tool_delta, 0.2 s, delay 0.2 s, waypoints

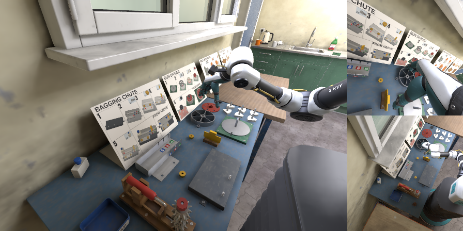R 172 325 636, 0 100 1, -46 -1 89, 96, tips 15 -12 123, 21 106 124, 4 106 125, -13 107 122, -28 104 102. Base. Camera 586, 2 55 83, 100 -4 0

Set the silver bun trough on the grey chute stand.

R496491512501500505500
